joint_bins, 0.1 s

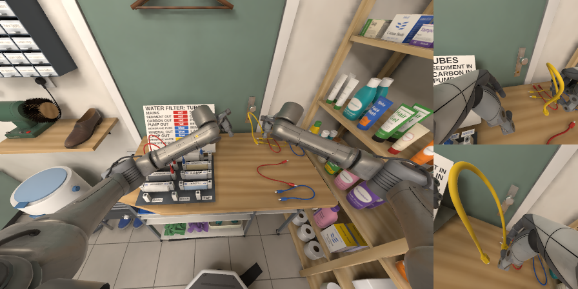R joints 53 49 -54 101 37 -69 70, 747 -203 1050, 7 14 -99, 99 -9 5, 1, tips 18 38 122, 20 62 123, 7 49 68, -11 47 60. L joints 51 25 -47 99 29 -66 89, 728 -38 1076, 7 -61 -79, -99 -14 2, 20, tips 16 -25 122, 17 -76 123, 7 -47 80, -11 -43 71. Torso joints 830. Base. Head 3 43. Camera 140 5 1534, 72 4 -69, 6 -100 0

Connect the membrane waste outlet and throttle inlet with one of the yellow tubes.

136 129 124 126 142 127 109 0 128 129 128 128 128 128 128 128 128 128 128 128 119 126 126 119 125 151 123 50 128 128 128 128 128 128 128 128 128 128 128 128 128 128 128 128 128 128
